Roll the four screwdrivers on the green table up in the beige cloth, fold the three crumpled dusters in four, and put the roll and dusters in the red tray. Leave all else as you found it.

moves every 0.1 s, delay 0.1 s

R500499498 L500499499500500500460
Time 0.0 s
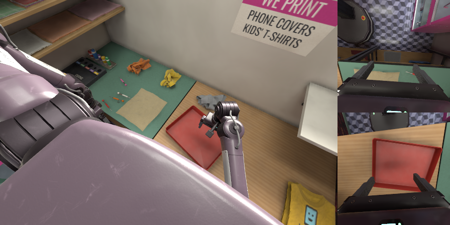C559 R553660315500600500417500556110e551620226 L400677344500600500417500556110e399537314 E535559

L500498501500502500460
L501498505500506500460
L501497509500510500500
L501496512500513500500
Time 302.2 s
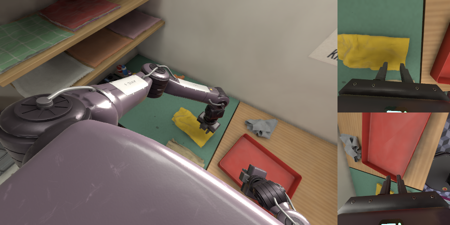C559 R587670271517591539463543417017e570605161 L552686330500600500572500430034e486582328 E535559

hold
Le499506497
Le495512495
Le494516493
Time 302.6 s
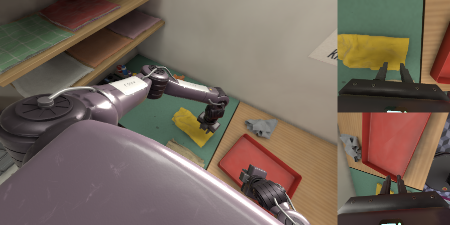C559 R587670270517591539463543417017e570605161 L552686330500600500571500430034e485583328 E535559

Le494518491
Le494518490
L499499500e495517489
Le496516488
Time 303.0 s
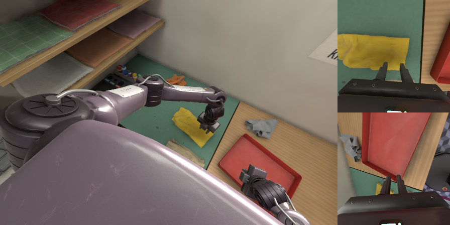C559 R587670270517591539463542417017e570605161 L552686330500600500572500430034e482590324 E535559

Le496516488
Le497516487
Le497515486
Le498514485
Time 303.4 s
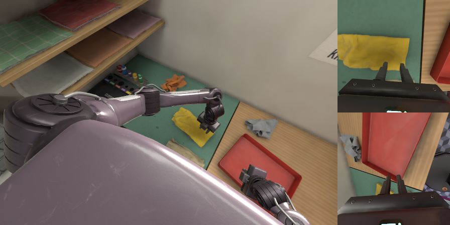C559 R587670270517591539463543417017e570605161 L552686330500600500572500430034e480598319 E535559

L499501498e500512487
L502503496e504506492
L506505495
L509508493501500500500
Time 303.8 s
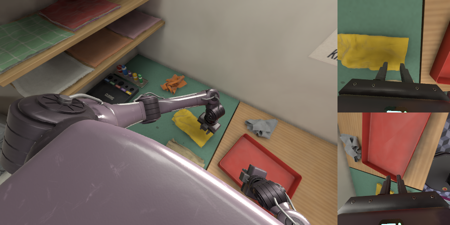C559 R587670271517591539463543417017e570605161 L553687329500600500571500430034e480603314 E535559

L511511491
L510513491501500501500
L509514492
L508515493501500500500
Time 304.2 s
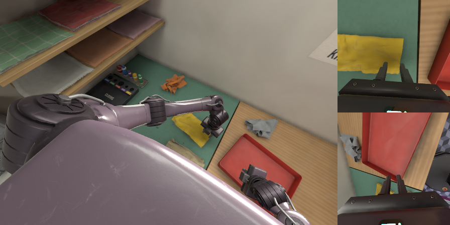C559 R587670271517591539463543417017e570605162 L558693326499600501571502430034e485602311 E535559

L506515495501500500500
L504516496501500500500
L503517497
L501518498
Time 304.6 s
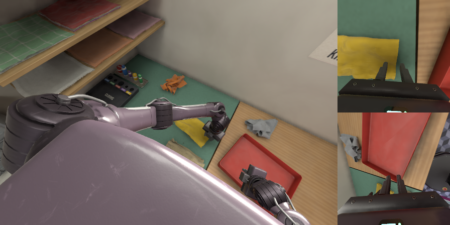C559 R587670271517591539463543417017e570605162 L561700324498600502571503430034e491601308 E535559

L500516498500500500500
L500511499
L499506500
hold
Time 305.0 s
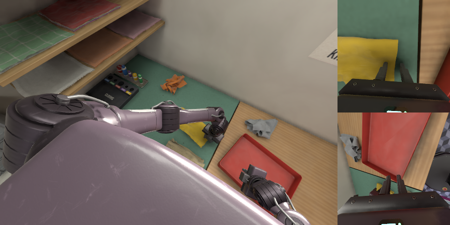C559 R587670271517591539463543417017e570605162 L562707324498600502571503430034e497600304 E535559

hold
hold
L498501499500500500497
hold
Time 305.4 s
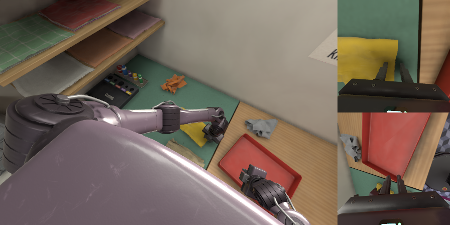C559 R587670271517591539463543417017e570605162 L562707324498600502571503430034e497600304 E535559

hold
hold
L498500499500500499497
hold
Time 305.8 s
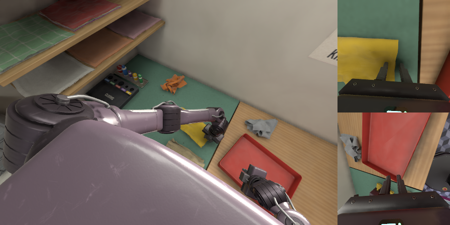C559 R587670271517590539463543417017e570605162 L562707324498600503571504430029e498600304 E535559

L498501499500500500497
hold
L499500498499500499497
hold
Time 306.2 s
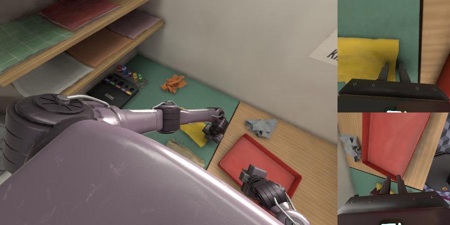C559 R587670271517590539463543417017e570605162 L562707324497600503571504430023e498600304 E535559

L499501498499500500497
hold
L499501498500500499497
hold
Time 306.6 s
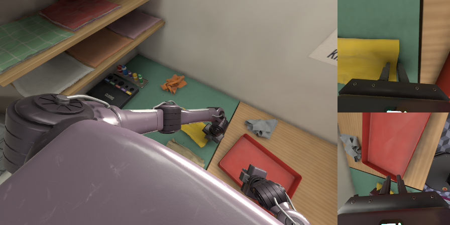C559 R587670271517590539463543417017e570605162 L562707324497600503571504430018e498599304 E535559

L498501498499499500497
hold
L498501498500500499497
hold
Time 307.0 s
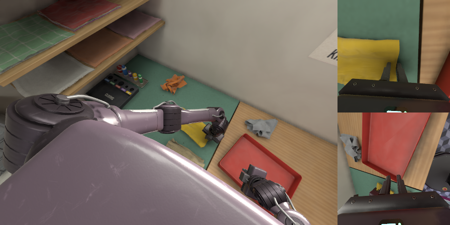C559 R587670271517591539463543417017e570605162 L562707324498600503572504430014e498599304 E535559

L497501498500500500497
hold
L497501499499500500500
hold
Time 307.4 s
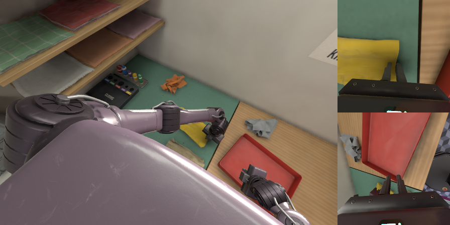C559 R587670271517591539463543417017e570605162 L562707324498600503571504430012e497600304 E535559

hold
L497501499500500500496
hold
hold
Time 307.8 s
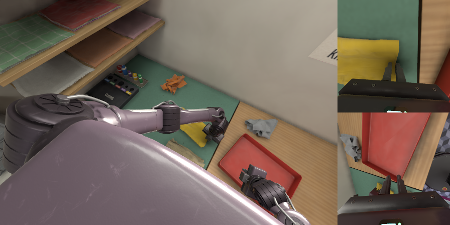C559 R587670271517591539463543417017e570605162 L562707324498600503571504430009e498600304 E535559

L497501499500500500497
L497501499500500500497
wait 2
L497502498499500500497
hold
L497502499500499500504
hold
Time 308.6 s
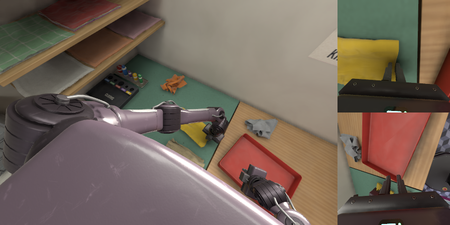C559 R587670271517590539463543417017e570605162 L562707324498600503571504430009e498600304 E535559

hold
L497502498499500499504
hold
L497502499500500500500
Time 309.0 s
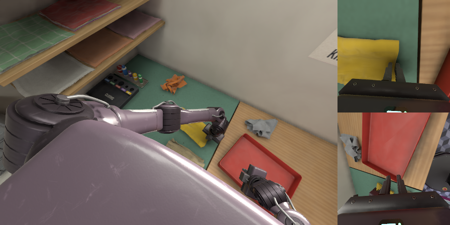C559 R587670271517590539463543417017e570605162 L562707324498600503572503430008e498600304 E535559

hold
hold
hold
hold
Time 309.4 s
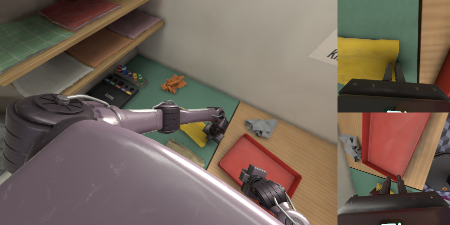C559 R587670271517590539463543417017e570605162 L562706324498600503572504430008e498600304 E535559

L497501498
L497500498
L497498498499499500504
L497496498499498500500
L498495498499499499504
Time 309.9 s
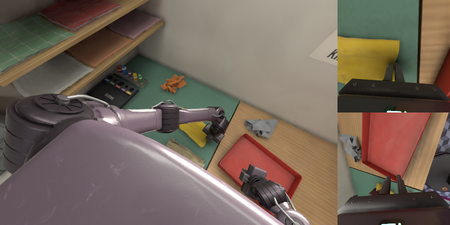C559 R587670271517591539463543417017e570605162 L562706324498600503572504431004e497600304 E535559

L498493500500500500504
L497492500
L497493500
L497494500
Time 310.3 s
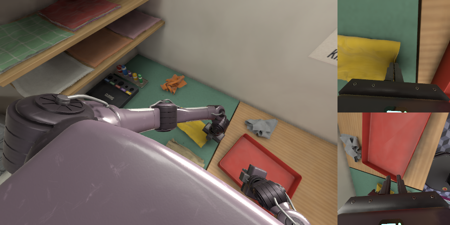C559 R587670271517591539463543417017e570605162 L561703324498600502572503431002e494601306 E535559

L497494501
L498495501
L498496500
hold
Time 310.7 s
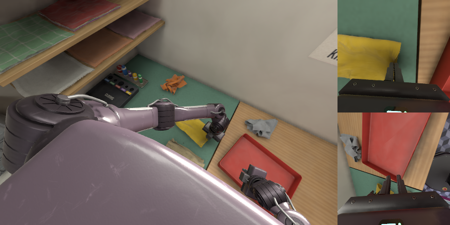C559 R587670271517591539463542417017e570605162 L561701324498600502572503431002e493601307 E535559

hold
hold
L500503499
L501506498
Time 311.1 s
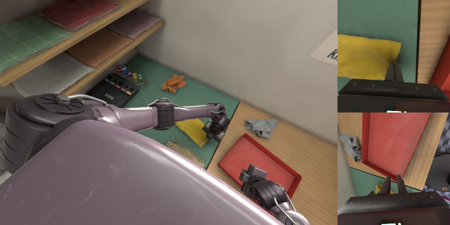C559 R587670271517591539463543417017e570605162 L561701324497600502573503431002e493601307 E535559

L502507497
L501507497
hold
L499500499
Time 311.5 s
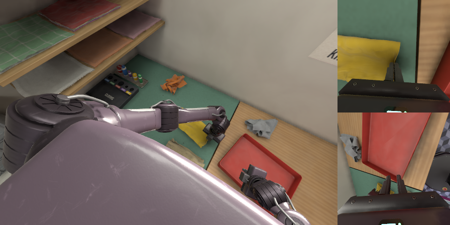C559 R587670271517591539463543417017e570605162 L562705323497600502572503431002e496600305 E535559

hold
hold
L497499500500500500540
L497499500500500500540
L496499501501500500540
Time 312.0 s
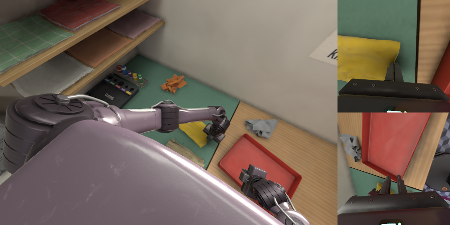C559 R587670271517591539463543417017e570605162 L562705323497600502572503431002e496600305 E535559

L496498502501500500540
L496498502500500500540
L497498502500500500540
L497498501501500500529
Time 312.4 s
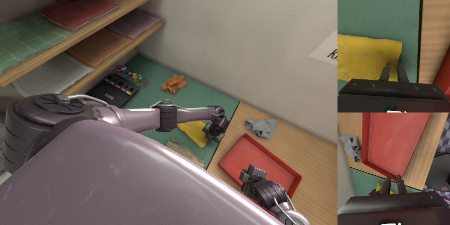C559 R587670271517591539463543417017e570605162 L561704324497600503572504431027e495600305 E535559

L497498501
hold
hold
hold
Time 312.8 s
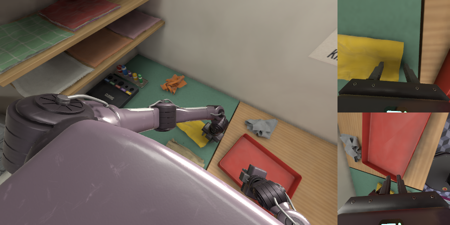C559 R587670271517591539463543417017e570605162 L560704325497600504572505431056e494601306 E535559

hold
L499499499
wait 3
L498501499
L499503499
L499505498499500500500
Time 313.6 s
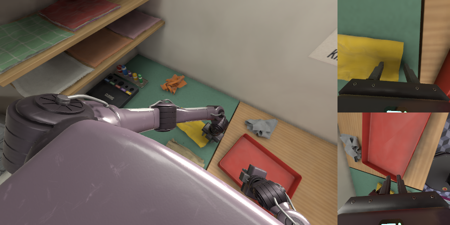C559 R587670271517591539463543417017e570605162 L561705324497600504573505431056e494601306 E535559

L499505498
L500504499
L499502499
L499501499
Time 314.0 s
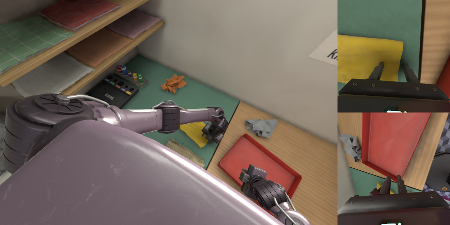C559 R587670271517590539463543417017e570605162 L561707324497600503572504431056e497600304 E535559

hold
L498501499
hold
L498501499500500500497
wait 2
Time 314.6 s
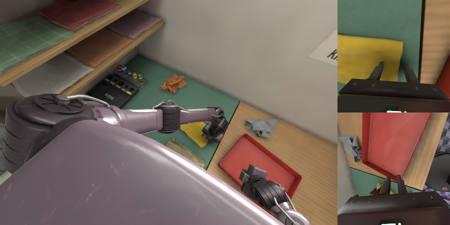C559 R587670271517590539463543417017e570605162 L561707324497600503572504431056e498600304 E535559

hold
L498501499501500500497
hold
L497501500500499500497
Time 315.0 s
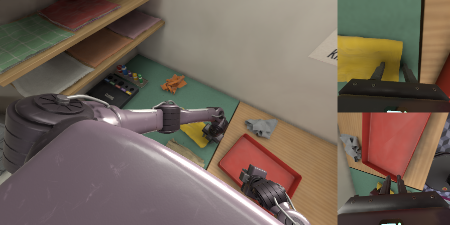C559 R587670271517590539463543417017e570605162 L561707324497600503572504431050e498600304 E535559

hold
L497501500501500500497
hold
L497501500500500500497
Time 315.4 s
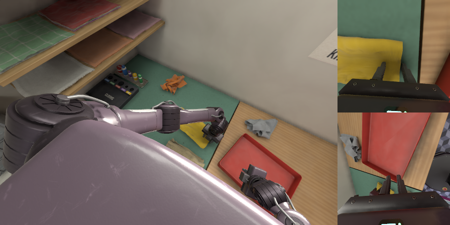C559 R587670271517591539463543417017e570605162 L561707324498600503573504431044e497600304 E535559

hold
L497501500500500501497
hold
L497501499500500500497
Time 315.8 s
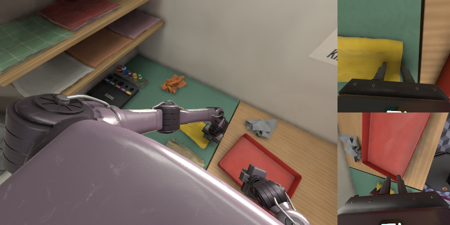C559 R587670271517590539463543417017e570605162 L561707324497600503572504431039e498600304 E535559

hold
L497501499500500500497
hold
L498501499500500500497
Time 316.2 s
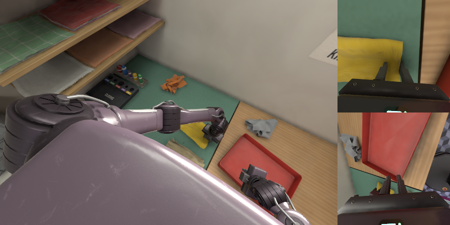C559 R587670271517591539463543417017e570605162 L561707324497600503572504431034e498600304 E535559

hold
L498501499500500499497
hold
L498501498500500500497
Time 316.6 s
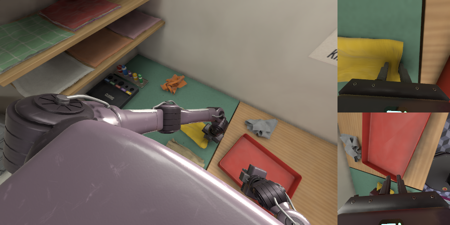C559 R587670271517590539463543417017e570605162 L561707324497600503572504431029e498600304 E535559

hold
hold
hold
L498501498499500499496
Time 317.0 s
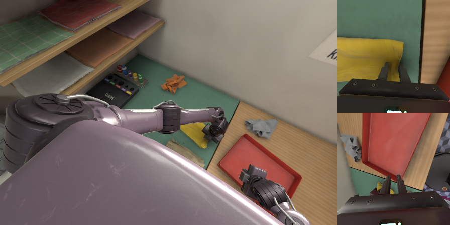C559 R587670271517591539463543417017e570605162 L561707324497600504572505431026e498600304 E535559

hold
L498501498499500499496
hold
L498501498500500500496
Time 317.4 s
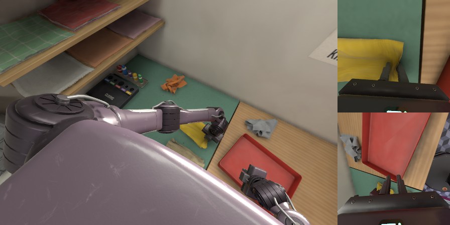C559 R587670271517591539463543417017e570605162 L561707324497600503572504431019e497600304 E535559

hold
L498501499500499500496
hold
L497501500499500500496
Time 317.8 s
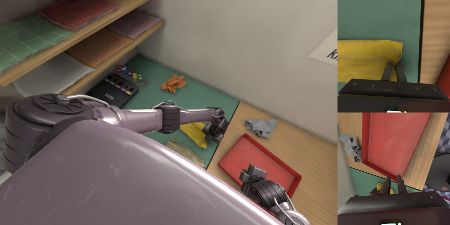C559 R587670271517591539463543417017e570605162 L561707324497600504573505431013e497600304 E535559

hold
L496502500500500500497
hold
hold
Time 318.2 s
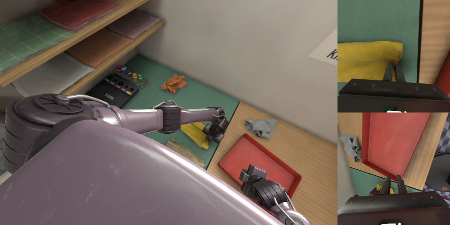C559 R587670271517590539463543417017e570605162 L562707324498600503572504431008e498600304 E535559

hold
L495502501500500500497
L495502501500500500505
L495504501500499501505
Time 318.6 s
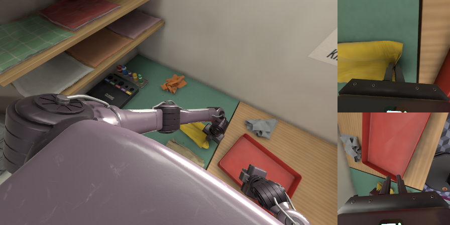C559 R587670271517590539463543417017e570605162 L562706324498600503572504431005e497600305 E535559

hold
hold
L496499500500500500505
L496497500
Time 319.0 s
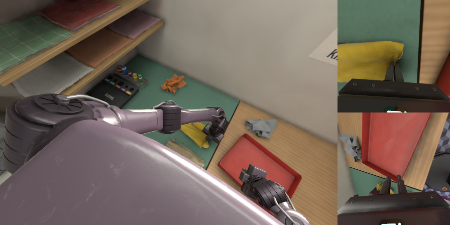C559 R587670271517591539463543417017e570605162 L562707324497600503573504431003e498599304 E535559

L497494499499500499500
L497491499
L497490500
L498490500
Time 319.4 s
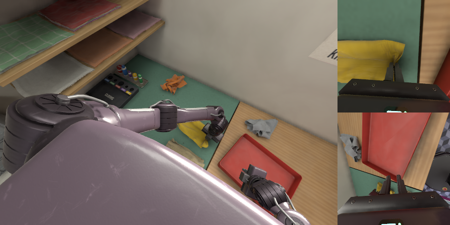C559 R587670271517591539463542417017e570605161 L561705324498600502573503431003e494601306 E535559

L497490502
L497491502
L497494501
L497496500
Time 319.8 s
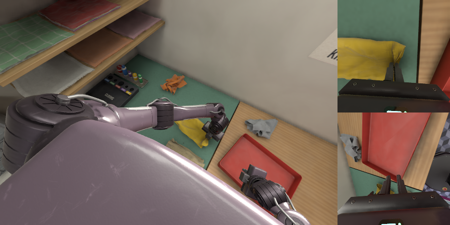C559 R587670271517591539463543417017e570605162 L560701325498600502573503431003e492601308 E535559

hold
hold
hold
L500502499
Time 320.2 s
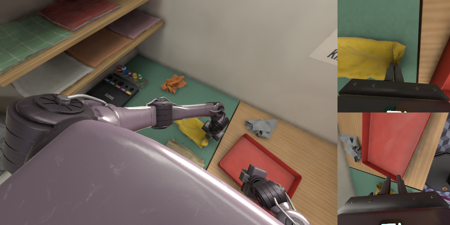C559 R587670271517591539463543417017e570605162 L560700325498600502573503431003e491601308 E535559

L501505498
L502506497
L501506497
L500503498
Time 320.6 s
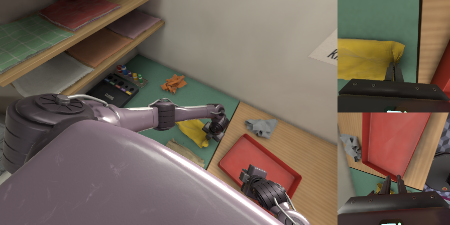C559 R587670271517591539463543417017e570605162 L561703324498600502573503431003e493601307 E535559

hold
hold
hold
hold
L498499499500500500527
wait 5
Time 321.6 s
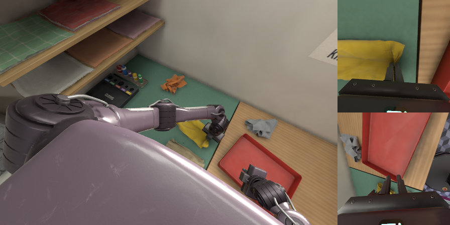C559 R587670271517591539463543417017e570605162 L561703324498600502573503431003e494601306 E535559

hold
hold
hold
hold
